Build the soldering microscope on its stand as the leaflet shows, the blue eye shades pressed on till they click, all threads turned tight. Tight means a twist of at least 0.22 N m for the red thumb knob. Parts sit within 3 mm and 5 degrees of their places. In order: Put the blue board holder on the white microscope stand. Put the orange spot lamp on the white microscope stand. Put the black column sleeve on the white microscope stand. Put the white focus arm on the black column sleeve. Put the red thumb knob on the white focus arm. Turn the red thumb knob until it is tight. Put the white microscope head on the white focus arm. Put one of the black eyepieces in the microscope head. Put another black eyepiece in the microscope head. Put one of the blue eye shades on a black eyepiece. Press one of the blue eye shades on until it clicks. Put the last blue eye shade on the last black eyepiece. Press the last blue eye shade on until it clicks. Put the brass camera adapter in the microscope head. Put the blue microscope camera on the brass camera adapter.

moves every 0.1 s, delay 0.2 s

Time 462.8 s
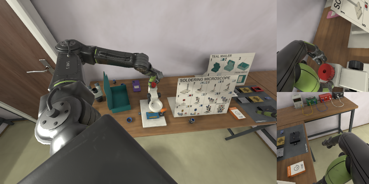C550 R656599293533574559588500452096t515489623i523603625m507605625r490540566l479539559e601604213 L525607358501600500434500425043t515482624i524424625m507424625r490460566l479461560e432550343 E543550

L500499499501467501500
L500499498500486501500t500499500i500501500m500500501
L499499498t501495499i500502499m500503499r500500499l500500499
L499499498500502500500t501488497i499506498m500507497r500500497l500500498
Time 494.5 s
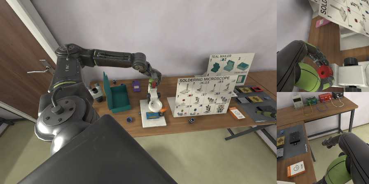C550 R656600293532574559588500452096t515489623i523603625m507605625r490540566l479539559e601604213 L525609358501600500414501449025t521474624i524436624m506431626r490457556l478458551e428552342 E543550

R499484499 L497499502500493500500t500501500i500499500m500499500
R499478499 L497499502500494500500t499503500i500497499m500497500
R499475498 L498499502500496500500t499505500i500495500m500496500
R499478498 L498498501t496509500i500489500m500493500r500501502l500500502
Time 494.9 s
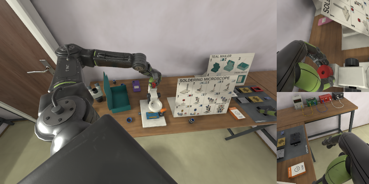C550 R656596293532574559588500452096t515490624i524604625m507604625r490540566l479539559e602603214 L525609358501600500417501444028t522475624i524434625m506430626r490457556l478458551e428553342 E543550

R499483498 L499497499t494508500i499490501m500495500r500502506l501502505
R499491498 L500490498501501501500t495504500i499494500r500501505l501503505
Re500500501 L501481497501504500500t497500500l501502504e500492500
R500499499 L501473496500505500500r500502503l500500503
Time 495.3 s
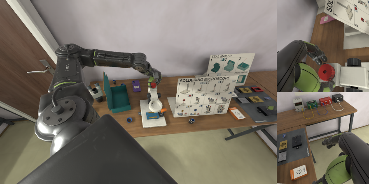C550 R656587293533574559588500452096t515490624i524604625m507604625r490540566l479539559e604599217 L525608358501600500419501442046t517484624i524423625m506423626r490459560l478459554e428552341 E543550

L500467497500505500500r500502503l500500502
L500467498500504500500r500501503l500500502
L500469498
L500474498
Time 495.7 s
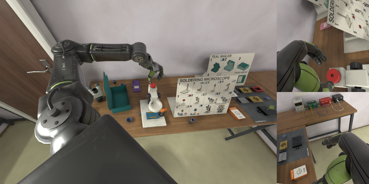C550 R656587293532574559588500452096t515490624i524604625m507604625r490540566l479539559e604599217 L525596358502600501415502448046t516484624i523423625m506423626r490461564l478461558e427549341 E543550

L500481499r500499501
L501489499
L500496498
hold
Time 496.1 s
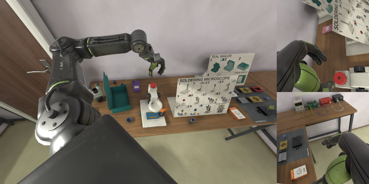C550 R656587293532574559588500452096t515490624i524604625m507604625r490540566l479539559e604599217 L525586358502600500414502449046t516484624i523423625m506423626r490460565l478461559e428547341 E543550

hold
hold
B499502504
B497504512
B494507522
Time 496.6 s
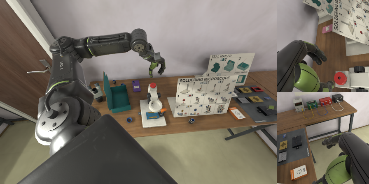C550 R656587293532574559588500452096t515490624i524604625m507604625r490540566l479539559e604599217 L525586357501600500414501449046t516484624i523423625m506423626r490460566l478461559e428546341 E543550

B491511531
B489514540
B487516548
B484519555
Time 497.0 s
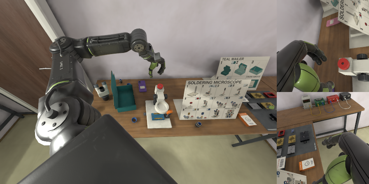C550 R656588293532574559588501452096t515490624i524604625m507604625r490540566l479539559e603599217 L525586357501600500414501449046t516484624i523423625m506423626r490460566l478461559e427546341 E543550

R500499499 B482521561
B481523567
B480524572
B478525576
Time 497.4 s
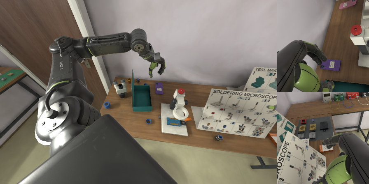C550 R656587293532574559588500452096t515490624i524604625m507604625r490540566l479539559e605599214 L525586357501600500414501449046t516484624i523423625m506423626r490460566l478461559e432546342 E543550

B477526578
B477527579
L500498498 B477527579
B477526578
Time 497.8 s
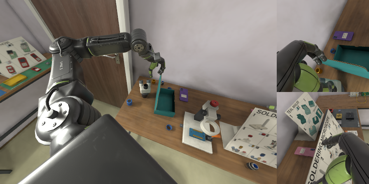C550 R656587293532574559588500452096t515490624i524604625m507604625r490540566l479539559e605599213 L525586357501600500414501449046t516484624i523423625m506423626r490460566l478461559e433546342 E543550

B478525576
B479524573
B480523569
B482521563
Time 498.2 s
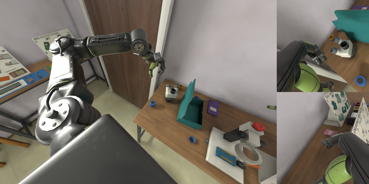C550 R656587293532574559588500452096t515490624i524604625m507604625r490540566l479539559e606599214 L525586357502600500414501449046t516484624i523423625m506423626r490460566l478461559e433546342 E543550

B484519557
B486517551
B488515543
B491512534
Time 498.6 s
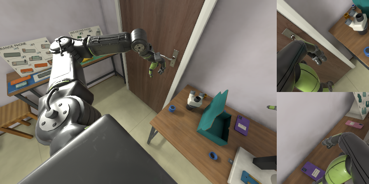C550 R657587293533574559588500452096t515490624i524604625m507604625r490540566l479539559e606599215 L526586357502600500414502449046t516484624i523423625m506423626r490460566l478461559e432546342 E543550

B493509525
B496505516
B498502507
hold
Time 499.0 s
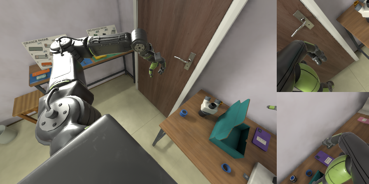C550 R657587293533574559588500452096t515490624i524604625m507604625r490540566l479539559e605599216 L526586357502600500414502449046t516484624i523423625m506423626r490460566l478461559e430546341 E543550

hold
hold
hold
E499500
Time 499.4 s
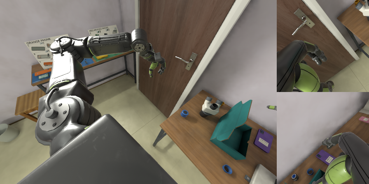C550 R656587293532574559588500452096t515490624i524604625m507604625r490540566l479539559e604599217 L525586358501600500414501449046t516484624i523423625m506423626r490460566l478461559e428546341 E543550

R500499498 E486500
E462499
E430499
E399498
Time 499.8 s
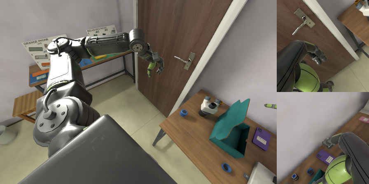C550 R654587298531574560589500455096t515490624i524604625m507604625r490540566l479539559e604599220 L521586358502600500416501446046t516484624i523423625m506423626r490460566l478461559e425546339 E541550

E374498
E358498
E353498
E359498
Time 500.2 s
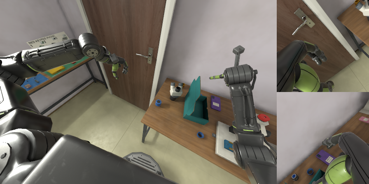C549 R610587357502574567600500497096t515490624i524604625m507604625r490540566l479539559e598599266 L464586355501600501447501415046t516484624i523423625m506423626r490460566l478461559e385546295 E515549

E376498
E403498
E437499
hold
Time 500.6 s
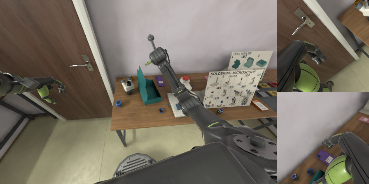C549 R529588396467574559587500549096t515490624i524604625m507604625r490540566l479539559e565599311 L405586318501600501499501400046t516484624i523423625m506423626r490460566l478461559e368547226 E484549

hold
hold
hold
hold
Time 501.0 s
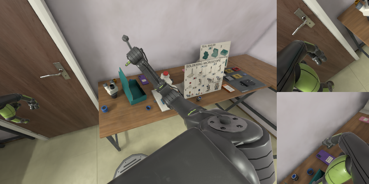C549 R492588398455574550574500567096t515490624i524604625m507604625r490540566l479539559e546599323 L388586295500600501520501402046t516484624i523423625m506423626r490460566l478461559e372547198 E472548

hold
R500497499
R498488497t500497499i500502499m500502500
R493478495500500499500
R480473490498499498500
R466475484497499497500
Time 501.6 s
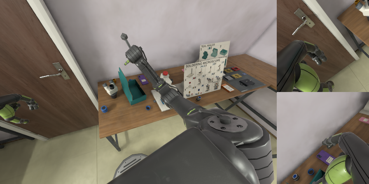C549 R491586397455574550574500567096t515490624i524604625m507604625r490540566l479539559e545599324 L388586295500600501521501402046t516484624i523423625m506423626r490460566l478461559e372547197 E472549

R457480481497499497500
R453485479497499496500e459478502
R453491479496499496500e460480498
R454499479496499497500e461484493
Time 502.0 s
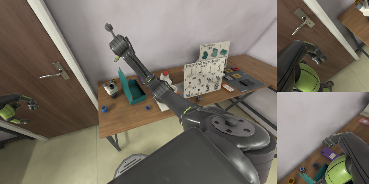C549 R475575390457578546573500568096t515488623i524606624m507606625r490540566l479539559e531591327 L388586295500600501521501402046t516484624i523423625m506423626r490460566l478461559e372547197 E472549

R459514481497499497500e468495489
R466528485497499498500e477505486
R477542489498499499500e488516486
R488548494499500499500e499522487
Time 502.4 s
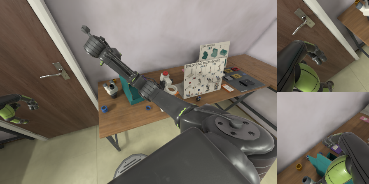C549 R455578382462583541572499569096t515488623i524606624m507606625r490540566l479539559e515584325 L388586295500600501521501402046t516484624i523423625m506423626r490460566l478461559e372547198 E472549

R496553497e505525487
R500552499e509524488
R502552500
R502551500
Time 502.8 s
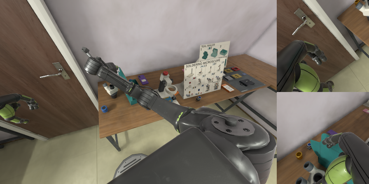C549 R449601379463584540572499569096t515488623i524606624m507606625r490540566l479539559e513593319 L388586295500600502521501402046t516484624i523423625m506423626r490460566l478461559e372547198 E472549

R501548499
R501542499
R501531499
R502522499
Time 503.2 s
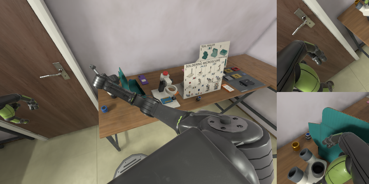C549 R449623379463584540572499569096t515488623i524606624m507606625r490540566l479539559e517603313 L388586295500600501521501402046t516484624i523423625m506423626r490460566l478461559e372547198 E472549

R502511499
R502503500
hold
hold
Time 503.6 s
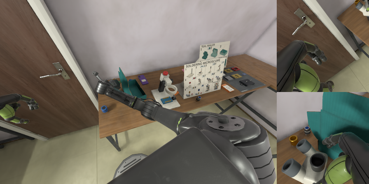C549 R450632379463584540572499569096t515488623i524606624m507606625r490540566l479539559e518606310 L388586295500600501521501402046t516484624i523423625m506423626r490460566l478461559e372547198 E472549

hold
hold
hold
R501498499
hold
R501498500
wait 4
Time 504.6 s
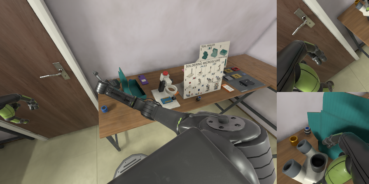C549 R450631380463584540572499569096t515488623i524606624m507606625r490540566l479539559e518606310 L388586295500600501521501402046t516484624i523423625m506423626r490460566l478461559e372547198 E472549

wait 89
R501501500
R500510503e499498502
R498519507499500501500
R498520508
R497516506
R499511505
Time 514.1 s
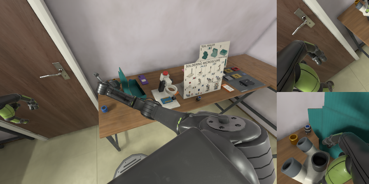C549 R449636382463584539572500569096t515488623i524606624m507606625r490540566l479539559e517605311 L388586295500600501521501402046t516484624i523423625m506423626r490460566l478461559e372547198 E472549

R501508505
hold
R503501502t500502501
hold
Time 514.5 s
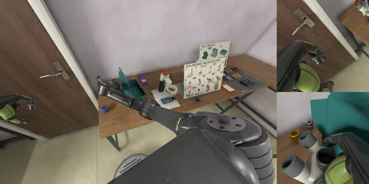C549 R448642384462584539572500569096t515486622i524606624m507606625r490540566l479539559e515605310 L388586295500600501521501402046t516484624i523423625m506423626r490460566l478461559e372547198 E472548

Rt499505502
Rt499505502i500492502m500495500
Ri500491501
Rt500503501i500493501m500495500
Ri500496500m500495500
